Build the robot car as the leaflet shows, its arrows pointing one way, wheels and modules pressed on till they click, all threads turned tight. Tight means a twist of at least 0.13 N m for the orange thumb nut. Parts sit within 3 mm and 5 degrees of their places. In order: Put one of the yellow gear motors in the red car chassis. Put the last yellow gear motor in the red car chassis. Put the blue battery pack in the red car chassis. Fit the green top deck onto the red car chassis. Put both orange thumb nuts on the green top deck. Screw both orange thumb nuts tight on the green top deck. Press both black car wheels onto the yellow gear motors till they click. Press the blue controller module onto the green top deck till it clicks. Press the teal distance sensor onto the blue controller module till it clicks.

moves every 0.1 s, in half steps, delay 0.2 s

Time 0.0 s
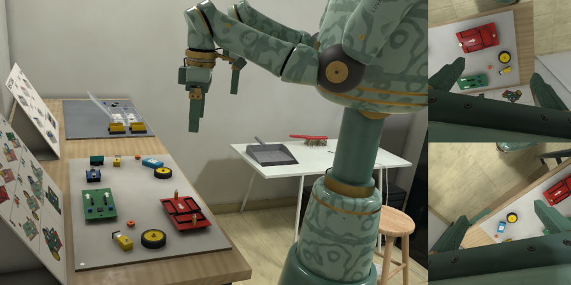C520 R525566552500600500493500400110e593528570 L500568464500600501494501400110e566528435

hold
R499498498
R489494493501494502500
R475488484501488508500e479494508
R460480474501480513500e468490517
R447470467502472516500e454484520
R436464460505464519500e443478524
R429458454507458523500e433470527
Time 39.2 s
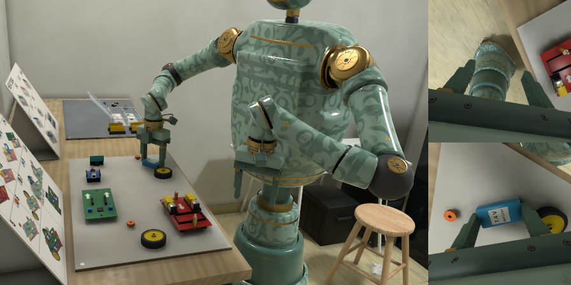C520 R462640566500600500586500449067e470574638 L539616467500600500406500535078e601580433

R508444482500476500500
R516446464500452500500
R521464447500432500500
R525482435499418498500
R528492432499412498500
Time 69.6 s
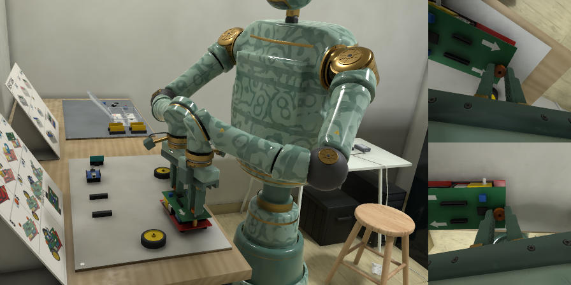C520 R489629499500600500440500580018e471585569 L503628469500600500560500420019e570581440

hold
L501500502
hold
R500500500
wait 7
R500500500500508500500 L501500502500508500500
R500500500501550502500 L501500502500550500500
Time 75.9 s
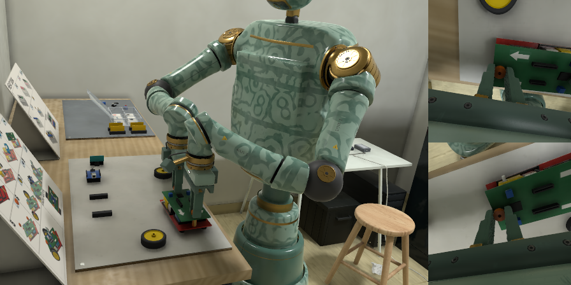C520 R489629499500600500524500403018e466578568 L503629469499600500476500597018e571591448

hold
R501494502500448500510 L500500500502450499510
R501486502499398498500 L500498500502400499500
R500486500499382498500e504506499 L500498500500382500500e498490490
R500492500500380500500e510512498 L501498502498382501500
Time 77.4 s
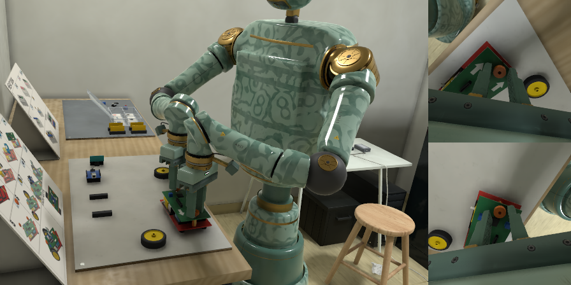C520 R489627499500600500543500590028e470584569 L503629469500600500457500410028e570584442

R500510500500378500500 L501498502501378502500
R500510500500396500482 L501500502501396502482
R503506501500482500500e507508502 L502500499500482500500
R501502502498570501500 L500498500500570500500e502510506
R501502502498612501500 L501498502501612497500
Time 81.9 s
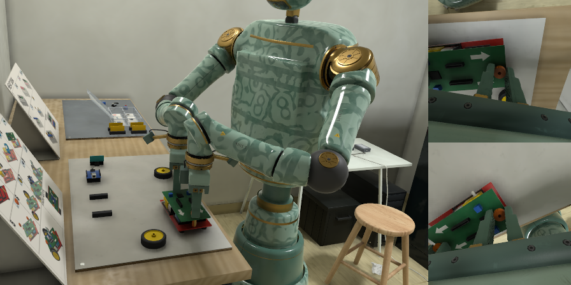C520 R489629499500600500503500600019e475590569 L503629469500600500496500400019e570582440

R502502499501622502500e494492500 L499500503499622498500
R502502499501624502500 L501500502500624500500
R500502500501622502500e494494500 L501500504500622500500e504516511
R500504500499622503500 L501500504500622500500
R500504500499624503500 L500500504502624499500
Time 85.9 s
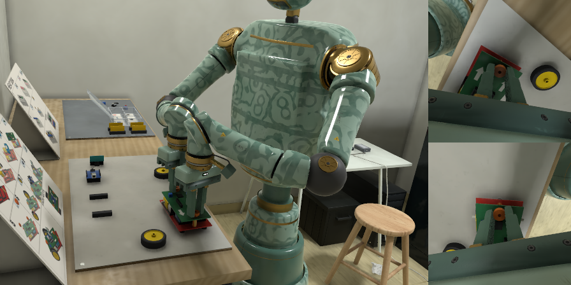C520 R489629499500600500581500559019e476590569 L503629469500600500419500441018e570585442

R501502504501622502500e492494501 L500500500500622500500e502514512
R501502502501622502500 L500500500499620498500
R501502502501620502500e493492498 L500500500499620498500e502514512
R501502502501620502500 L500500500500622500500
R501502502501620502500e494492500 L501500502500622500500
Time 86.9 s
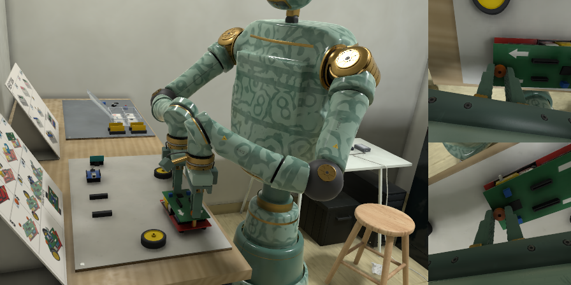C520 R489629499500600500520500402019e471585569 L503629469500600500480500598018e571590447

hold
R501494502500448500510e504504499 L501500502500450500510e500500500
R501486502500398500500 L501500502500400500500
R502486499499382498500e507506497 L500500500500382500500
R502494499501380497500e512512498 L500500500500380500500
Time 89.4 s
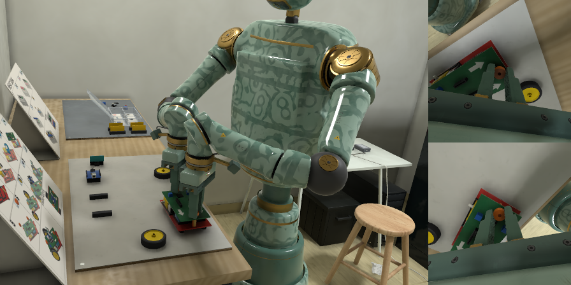C520 R489629499500600501556499583018e476590569 L503629468500600500443500417018e571584442

R500502500501624502500e494494502 L500498504499624498500e501514513
R500502500501622502500 L500498504499622498500
R501502502501624502500e494494500 L500500504500624500500
R501502502499622503500 L500500504502622499500
R501502502501622502500e492494501 L500500504502622499500e501514513
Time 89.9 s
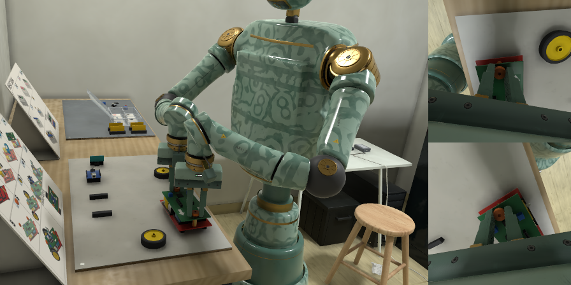C520 R489629499500600500600500496018e474589569 L503629468500600499400500504018e571587444

R501502502501622502500 L500500504500622500500
R501504502501622502500e494492500 L501500504500622500500e501514513
R501504502501614502500 L501500502499612498500
R501502502501572502500 L501500502499570498500
R501502502500530500500 L501500502500528500500
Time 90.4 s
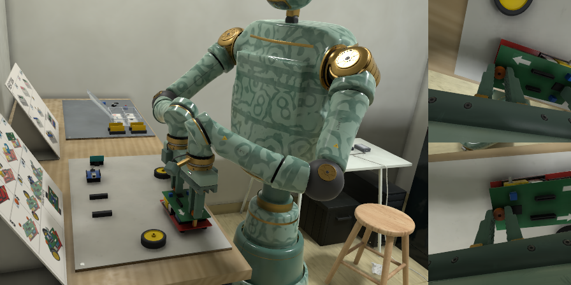C520 R489629499500600500541500409018e472586569 L503629469499600500460500592018e572590447

hold
hold
R500494500500452500510e504504499 L501500502500450500510e500500500
R500486500502400499500 L501498502500400500500
R501488502501382497500e506506498 L503498501500380500500
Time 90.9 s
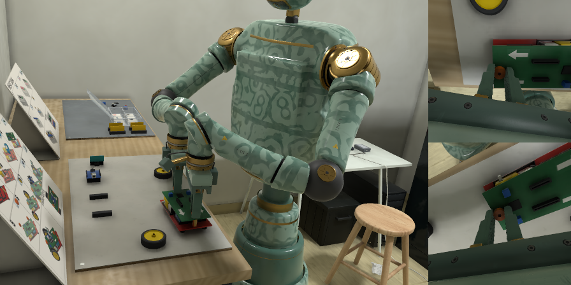C520 R489629499500600500533500406028e471586569 L503629469499600500468500595023e571590447

R501494502499378498500e511512500 L502498499501378502500
R502498499499378498500 L502500499501378502500
R502498499500378500500e512512498 L502498499500378500500e499490492
R500500500500380500500 L500498500500378500500
R500500500499382498500 L500500500500380500500
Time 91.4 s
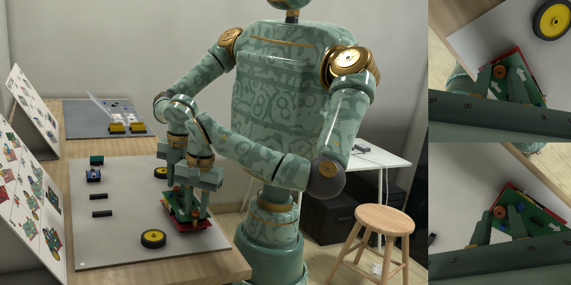C520 R489627499500600500599500489028e474588569 L504629469500600500401500511028e571587444

R500500500499380498500e515514501 L500500500501380502500e499490492
R500500500500378500500 L501500502501380502500
R501498502500378500500e502502499 L501498502500380500500
R501500502499380498500 L502498499500380500500
R500504500499380498500 L500498500501380502500e500492494
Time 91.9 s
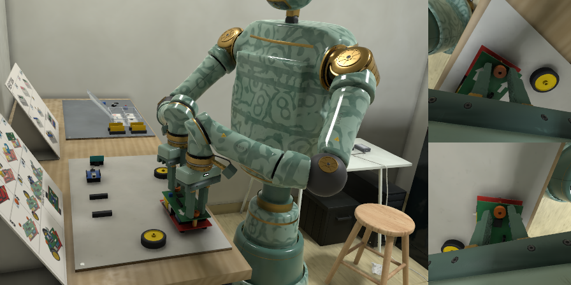C520 R489628499500600500562500578028e476591569 L504629469500600500437499422028e571585442

R502506499500380500500 L500498500501380502500
R502508499500380500500 L501500502503380501500
R500510500500396500482 L501500502502396499482e499492496
R501508502500480500500e497498503 L500498500500480500500
R501502502500568500500e484488504 L501498502500568500500
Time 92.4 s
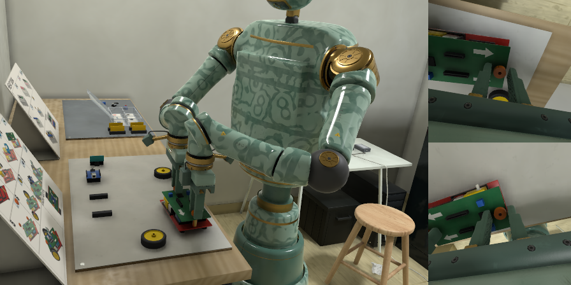C520 R489629499500600501458499591028e479593569 L504629469500600500542500409027e570582440

R503502501500612500500 L501500502500612500500
R503502501501622502500e490492502 L501500502500622500500
R502502499501622502500 L501500502500620500500
R502502499501624502500e492494501 L501500502499622498500e500514511
R502502499500624500500 L501500502499620498500
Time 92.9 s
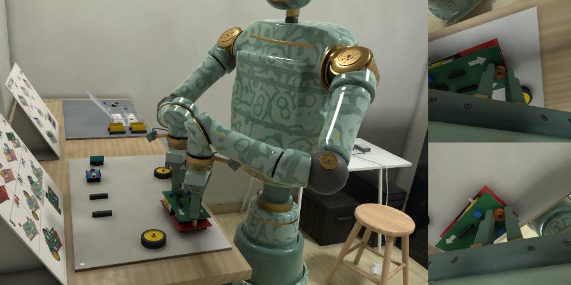C520 R489630499500600500526500597018e476591569 L504629469500600500473500404018e571583441

R502502499500624500500e494494500 L501500502500622500500e502514512
R502502499501624502500 L501500502500622500500
R500502500501622502500e494494500 L501498502500620500500e502512510
R500502500501622502500 L501500502499622498500
R500502500499622503500e494494502 L501500502499620498500e502512510
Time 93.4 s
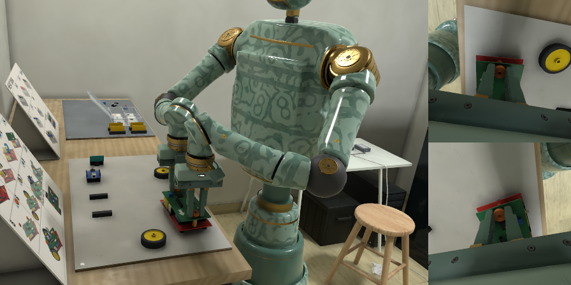C520 R489630499500600500598500518018e474588569 L503629469500600500402499483018e571586443

R500502500499622503500 L501500502500618500500
R500502500501622502500e494494500 L501500502500618500500e502514512
R500502500501622502500 L501500502501620497500
R500502500501614502500e494494500 L501500502501612497500e500512511
R498502501501574502500 L501500502500572500500
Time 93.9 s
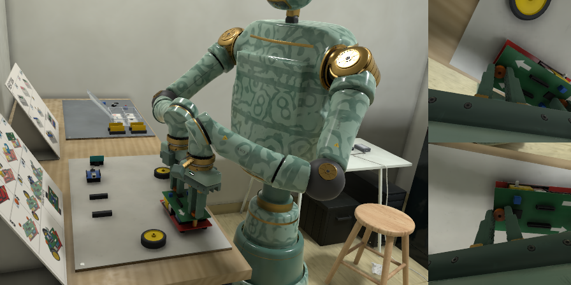C520 R489630499500600500560500420018e472586569 L504630469499600500441500581018e572589446

R499502503501528502500
L501500502500504500500
hold
R498500501501492502510 L501500502500492500510
R498494501500450500500 L501500502500450500500
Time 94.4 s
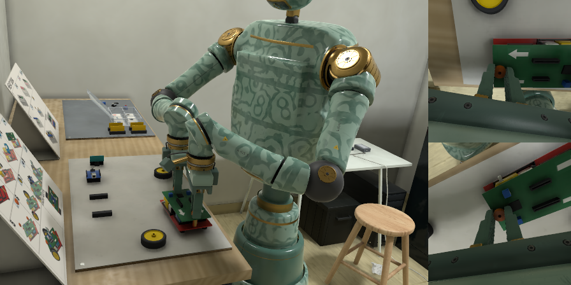C520 R490630499500600500520500402017e471585569 L504630469499600500481500598018e572591448

R500486500500406500500 L500498500500404500500
R500486500500384500500e506504498 L500498500500382500500e498488490
R500494500499380498500e513512499 L500498500501380502500
R501498502499380498500 L500498500501382502500
R501498502500380500500e511512500 L500498500500380500500
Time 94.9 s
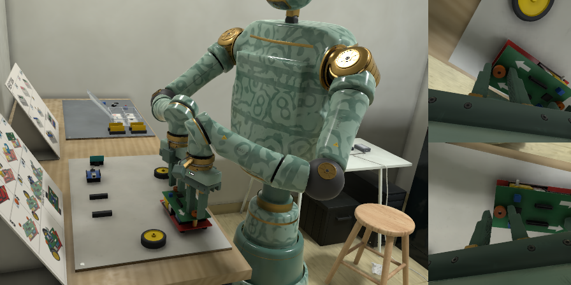C520 R489628499500600500578500437027e471585569 L504630469500600500422500563028e571589446

R500498500500380500500 L502500499502380499500
R502500499499380498500e514514497 L502500499500380500500e499492492
R502500499499380498500 L500498500500378500500
R500500500500378500500e515512499 L501498502500378500500
R500500500500378500500 L500498500501380502500
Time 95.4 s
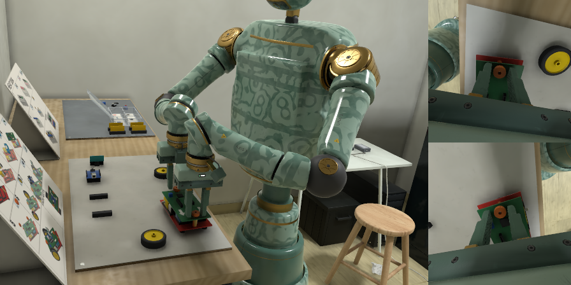C520 R489628499501600500590500543027e474589569 L504629469500600500410500457028e571586443

R500500500500378500500e515512499 L501500502501380502500e500492494
R501502502500380500500e502502499 L501500502500380500500
R501506502499380498500 L501498502500380500500
R500508500499380498500 L500498500501380502500
R502510499500398500482 L500500500501398502482e500494496
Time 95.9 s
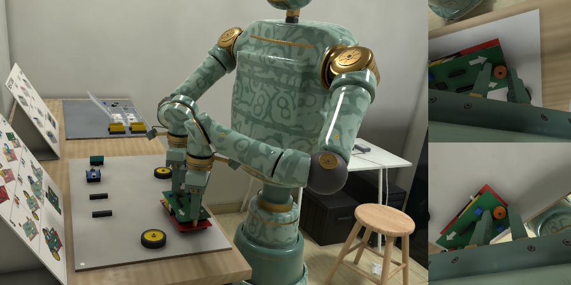C520 R489628499500600500488500599027e477591569 L504629469500600500511500401028e570582441

R500506500500480500500 L500498500500480500500
R501504502500570500500e497500503 L501500502502570499500
R501504502501614502500 L501500502502612499500
R501504502501622502500e492496501 L501500502500620500500e502514510
R500504500501624502500 L501500502500622500500
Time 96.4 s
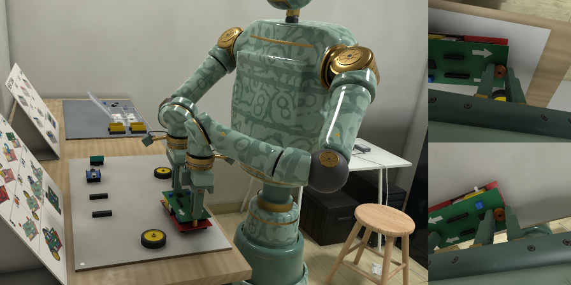C520 R489629499500600500481500598019e478592569 L504629469500600500518500402019e570582440

R500504500501622502500e494494502 L501500502499620498500
R500504500501624502500 L500500500499620498500e500512511
R500504500501624502500 L500500500500620500500
R500504500501624502500e493494503 L500500500500620500500
R500504500501622502500 L500500500500620500500
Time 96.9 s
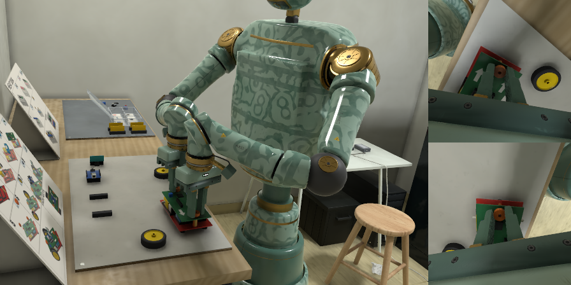C520 R489629499500600500587500550018e474589569 L504629469500600500413500451019e571586443

R500504500499622503500e494496502 L500500500500620500500e502514512
R500506500499624503500 L500500500500620500500
R500506500501622502500e494496502 L500500500500620500500e501514513
R498506501501622502500 L500500500499620498500
R498506501501624502500e494494500 L500500500499620498500
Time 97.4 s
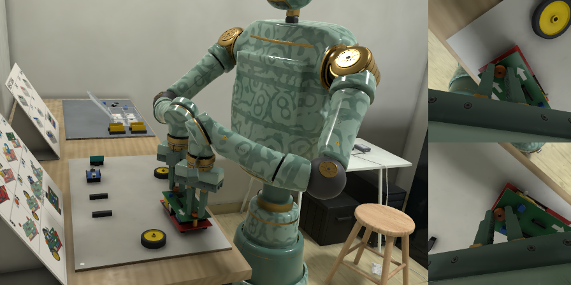C520 R489629499500600500588500453018e473587569 L504629469499600500412499548019e572588445

R498506501501616502500 L500500500500612500500
R498506501501574502500 L500500500498570501500
R498506501501528502500 L500500500498526501500
hold
hold
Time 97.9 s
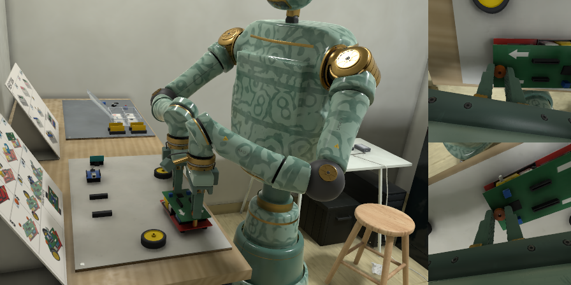C520 R490629499500600500521500402018e471585569 L504629469499600500480500598019e572590447

R498496501500452500510e504506500 L498500501500450500510e496500501
R496490501500402500500 L498500501500400500500
R498488501500384500500e506506498 L500500500500380500500
R500494500500382500500e510510498 L503498501500380500500
R503500501499380498500 L503498501500380500500
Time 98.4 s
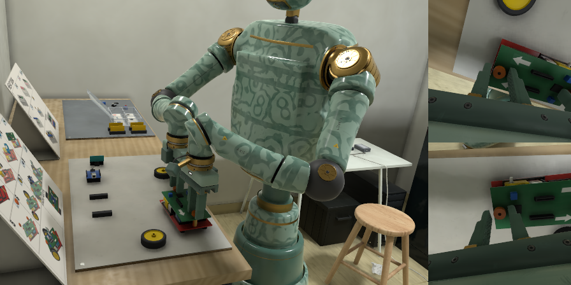C520 R489628499500600500562500422028e471585569 L503630469499600500438500579029e572590446

R500500500499378498500e513510499 L500498500500380500500e497490493
R500500500500380500500 L500500500500380500500
R500500500500380500500e514512497 L500500500500378500500
R500498500500380500500 L500498500501380502500
R500500500500380500500e513512499 L501500502501380502500e500492494
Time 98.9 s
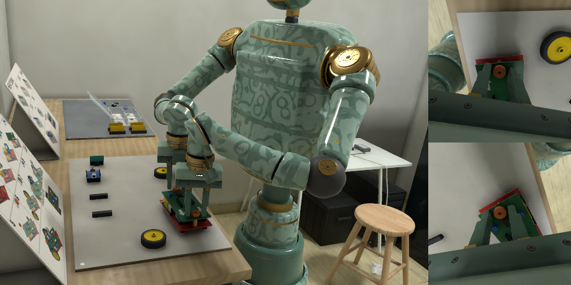C520 R489628499500600500598500522028e474588569 L504629469500600499402500478029e571587444

R500500500499380498500 L500498500500380500500
R503500501499380498500e515514499 L502500499500380500500
R503502501500380500500e504504500 L500500500501380502500
R500506500500380500500 L501498502501380502500
R498508501500382500500 L501498502502382499500e498492494
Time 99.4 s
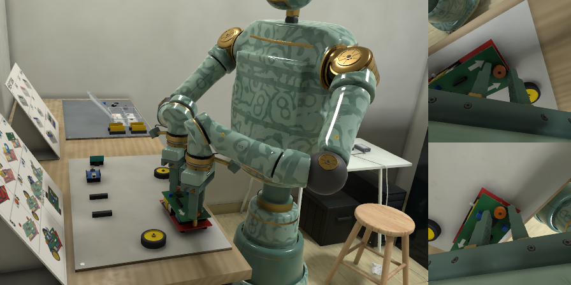C520 R489628499500600500511500599028e477591569 L504630469500600500489500401029e571583441

R500510500499396498481 L501500502502396499481
R502508499500478500500 L500498500500478500500
R503502501500568500500 L500498500500570500500
R503504501501612502500e493494503 L500498500500612500500e504512509
R503504501501622502500 L500498500500620500500
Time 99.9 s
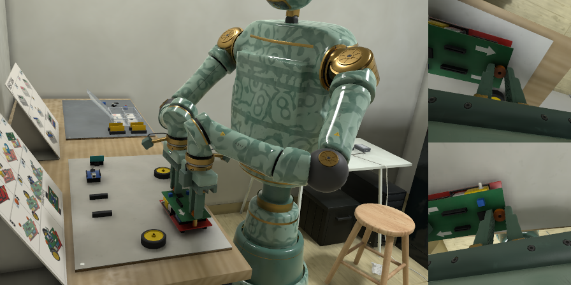C520 R489630499500600500461500592019e478592569 L504630469500600500538500408019e570581440

R503504501501624502500e494496502 L501498502500622500500
R502504499501624502500 L500498500500622500500
R502504499501624502500e494496500 L500498500499620498500e502512510
R502504499500622500500 L500498500499620498500
R502504499498624501500e494496502 L501498502500622500500
